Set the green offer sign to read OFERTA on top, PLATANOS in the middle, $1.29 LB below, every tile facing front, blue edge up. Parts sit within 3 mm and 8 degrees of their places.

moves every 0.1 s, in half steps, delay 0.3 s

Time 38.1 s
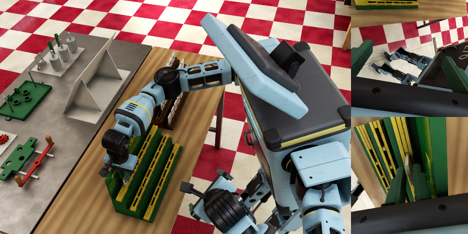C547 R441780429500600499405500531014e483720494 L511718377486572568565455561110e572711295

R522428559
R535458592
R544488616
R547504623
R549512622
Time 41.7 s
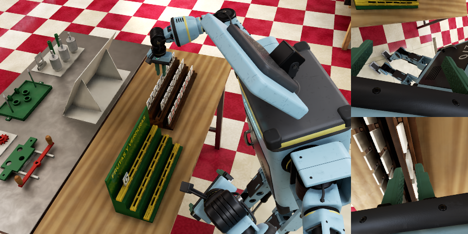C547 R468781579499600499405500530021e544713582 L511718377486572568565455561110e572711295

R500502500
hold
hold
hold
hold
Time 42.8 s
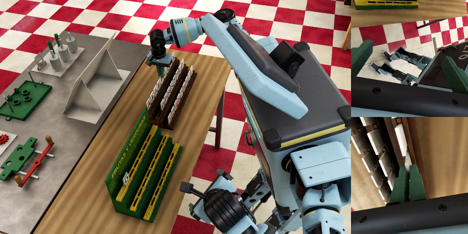C547 R467782579499600499405500530005e544713582 L511718377486572568565455561110e572711295

R501426420499500498500
R502466391
R502496374
R503508369e463498491
R503514369
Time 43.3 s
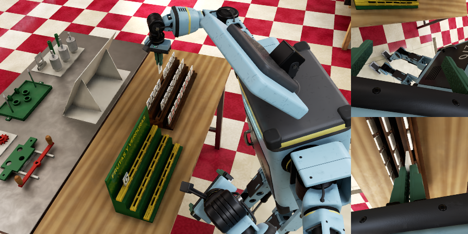C547 R468758570499600500405499530005e544711583 L511718377486572568565455561110e572711295

R502512368
R502516368
R498512369498502501500
R492514371e417502454
R483514370e410500441
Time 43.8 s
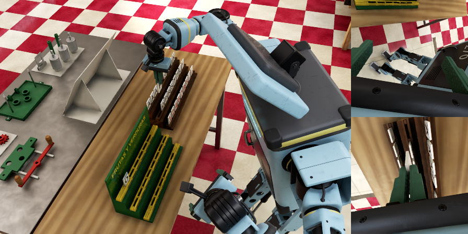C547 R469760536500600500405500530005e533711579 L511718377486572568565455561110e573711295

R475512372e406504429
R466512374e410506419
R460516376e412508409
R456512377
R454518378
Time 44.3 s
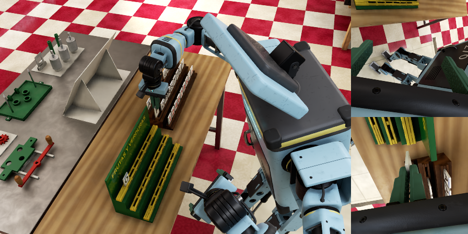C547 R467763501500600499405500531005e511712565 L511718377485572568565456561110e572711295

R451512381
R452514382
R453516384
R457518394
R463520412500500503500
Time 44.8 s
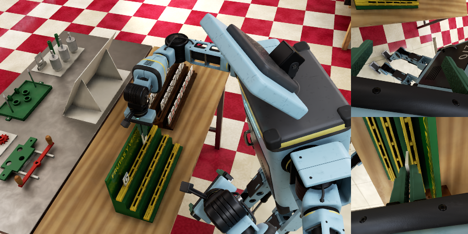C547 R455767468501600499405501531005e490714537 L511718377486572568565455561110e572711295

R473522437
R483522462
R491516482
hold
hold
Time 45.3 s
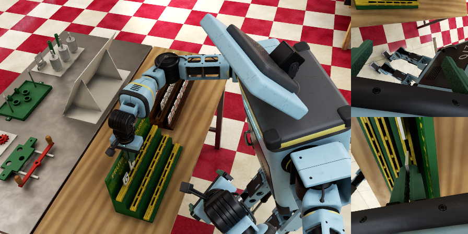C547 R445772442500600499405500531005e482717511 L511718377486572568565455561110e572711295

hold
hold
R500502503
R500506503
R500510503
R501512502
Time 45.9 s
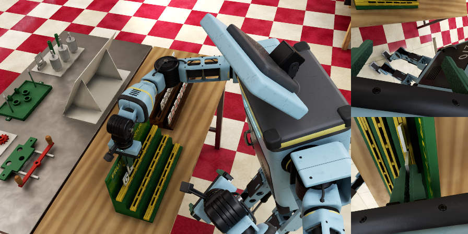C547 R444774440500600499405500531005e482718508 L511718377486572568565455561110e572711295

R501512502
R500512500
R500512500
R500512500
R501514502
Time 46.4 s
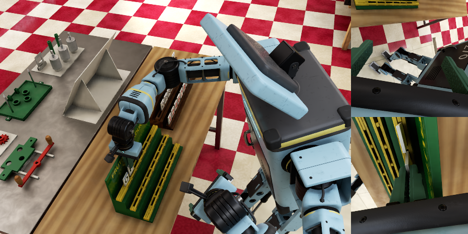C547 R444776440500600499405500531005e482719508 L511718377486572568565455561110e572711295

R501512502
R501512502
R498508501
hold
hold
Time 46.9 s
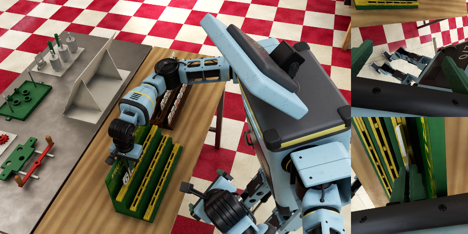C547 R444779440499600498405500531005e482721508 L511718377486572568565455561110e572711295

R500500500500500500500
hold
hold
hold
R498500501500500500510
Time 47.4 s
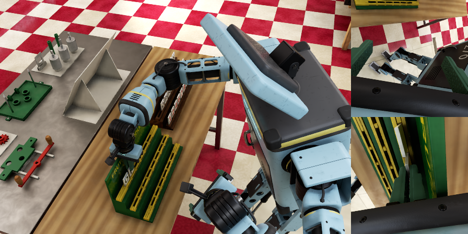C547 R444780440500600498405500531005e482721508 L511718377486572568565455561110e572711295

R498500501500500500509
R500500500
R502488499
R500466500
R507444518
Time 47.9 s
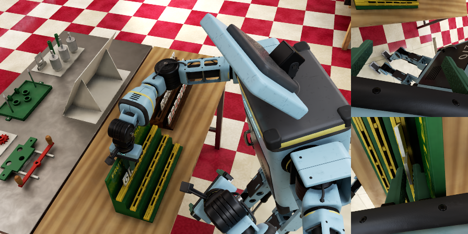C547 R444780440500600498405500531014e482721508 L511718377486572568565455561110e572711295

R519430546
R532442582
R543470609
R550494624
R550500627
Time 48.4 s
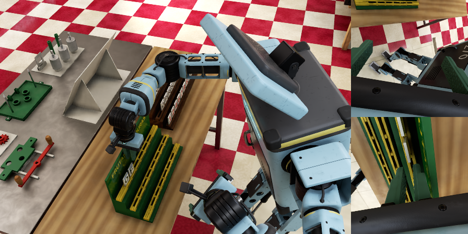C547 R447767446499600498405500531014e483716514 L511718377486572568565455561110e572711295

R551502628
R551502628
R549504629
R543504632502498499507
R535502633e595488588
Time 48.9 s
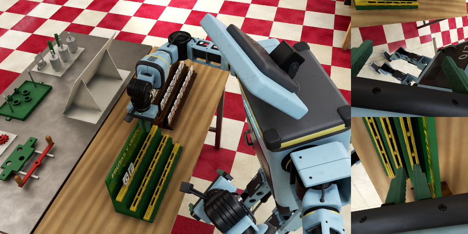C547 R459766479499600498405499531014e494715546 L511718377486572568565455561110e572711295

R525502634
R513502635
R503504636
R494502637
R489502637
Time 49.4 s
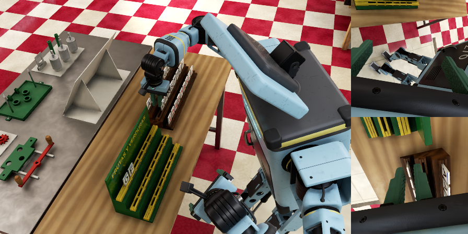C547 R468766515499600499405499530020e519713571 L511718377486572568565455561110e573711295

R487508635
R487514631
R488526614
R493542587
R495548555
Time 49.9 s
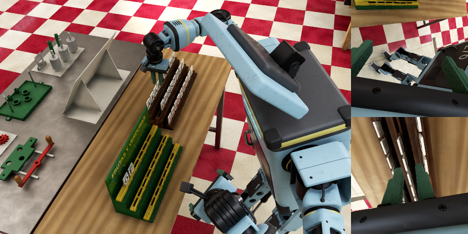C547 R466768551499600499405500530021e537712580 L511718377486572568565455561110e573711295

R498542527
R499526508
R500510500
hold
hold
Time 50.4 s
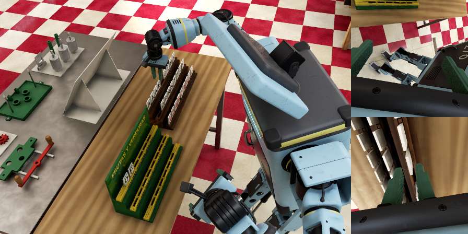C547 R464778568499600499405500530021e540713581 L511718377486572568565455561110e573711295

R500502500
R500512500500498500500
R503524500502498499500
R502528499
R500526500
R500518500
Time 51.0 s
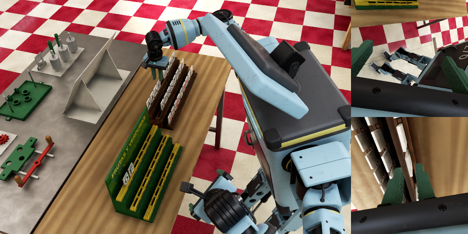C547 R464779568499600499405499530021e540713581 L511718377486572568565455561110e572711295

R500510500500500500480
R500504500
hold
hold
R500496500
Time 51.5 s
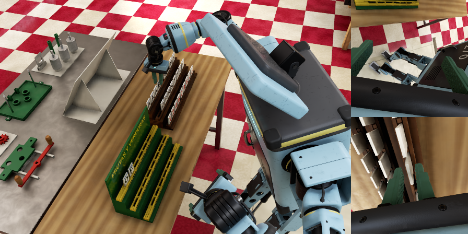C547 R464785568499600500404500529014e539714581 L511718377486572568565455561110e572711295

R500478500
R499452498
R499420498
R499396493
R503396465
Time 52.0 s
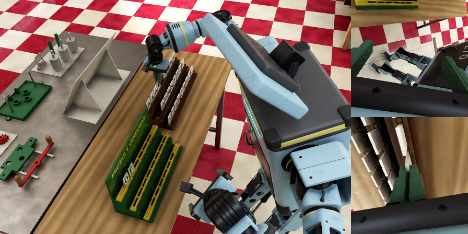C547 R464782568499600500404499530005e540714581 L511718377486572568565455561110e572711295

R505414429499500498500
R509452396
R510488374e467494491
R511510366e460500486
R511514363498502501500e446502477
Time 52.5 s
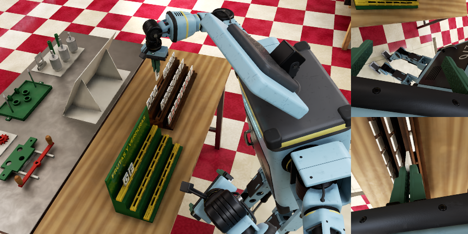C547 R465758558499600499404499529005e540711581 L511718377486572568565455561110e572711295

R508518363
R503516365
R493518365
R483518366
R472518369e405506422
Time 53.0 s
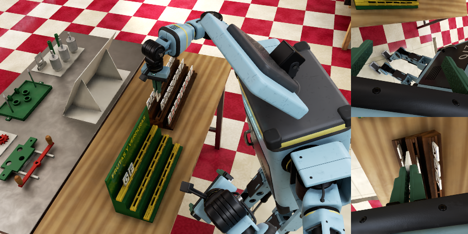C547 R468761522499600500405499530005e527712576 L511718377486572568565455561110e572711295

R463518371e409504411
R454518375498502501500e416508404
R450518376e425510396
R450520379
R452518382
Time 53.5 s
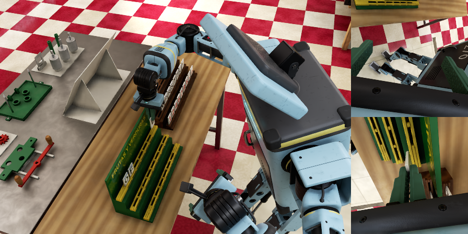C547 R462765487500600499405500530005e503714557 L511718377486572568565455561110e572711295

R457524398
R465524418
R476524447
R486522473
R494512489
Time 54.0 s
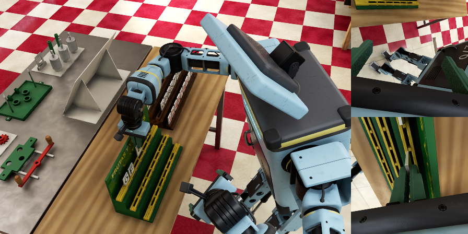C547 R450771457500600499405501531005e486717529 L511718377486572568565455561110e572711295

hold
R500500500
hold
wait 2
R501500502
R500500503
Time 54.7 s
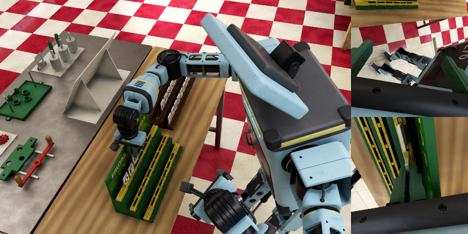C547 R448774451500600498405500531005e484719520 L511718377486572568565455561110e572711295

R500500503
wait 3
R500504497
R502508496503500500500
R502512496
R500512497
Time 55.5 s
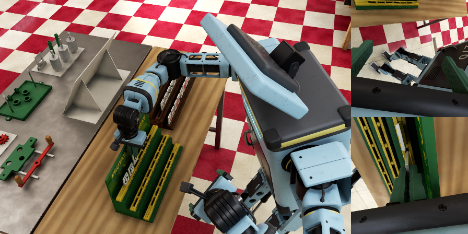C547 R448774451500600498405500531005e484719521 L511718377486572568565455561110e572711295

R500512500
R500510500
R500512500
R500512500
R500512500
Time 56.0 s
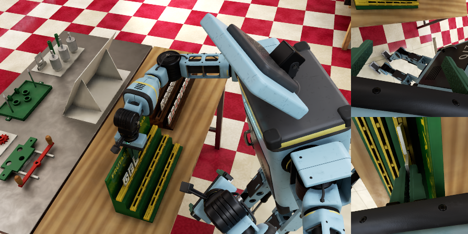C547 R448777451500600500405500531005e484720519 L511718377486572568565455561110e572711295

R500510500
hold
hold
hold
R500502500500500500510
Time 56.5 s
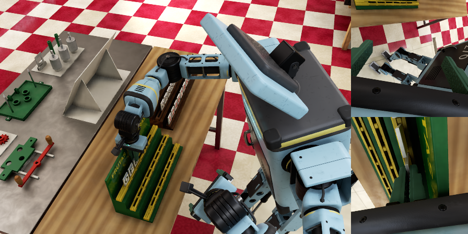C547 R448780451500600499405500531005e484722519 L511718377486572568565455561110e572711295

R500502500500500500509
hold
hold
R500492500
R500472500
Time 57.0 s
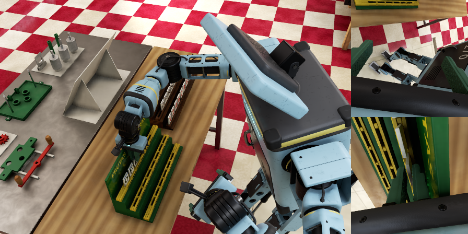C547 R448780450500600500405500531014e484722519 L511718377486572568565455561110e572711295

R505458516
R520460551
R536476587
R544494610
R549506619499498498500
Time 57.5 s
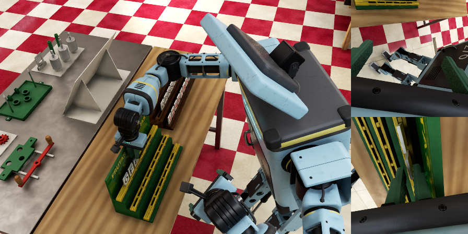C547 R448775452499600500405500531014e484720521 L511718377486572568565455561110e572711295

R552510623e565494614
R549510622
R547512623
R543510624500500500507
R540510627
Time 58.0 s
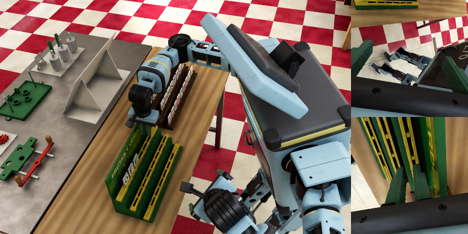C547 R460773480499600499405499530014e496718549 L511718377486572568565455561110e572711295

R534510626
R528512628
R522510631
R518510632
R515512631
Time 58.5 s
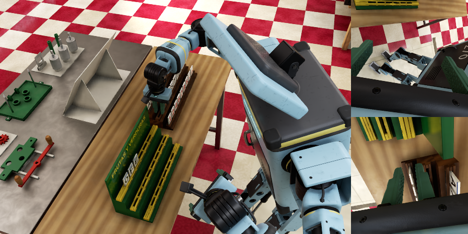C547 R470776513499600499405499530021e521716573 L511718377486572568565455561110e572711295

R514516627
R514520617
R513528597
R508534571
R504534540
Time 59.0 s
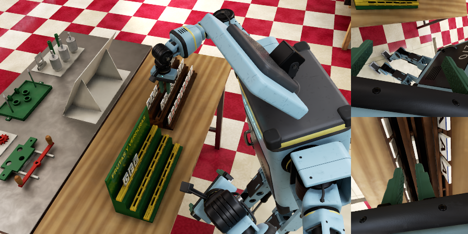C547 R475779548498600499405499530021e544713582 L511718377486572568565455561110e572711295

R501526517
hold
hold
hold
R500500500
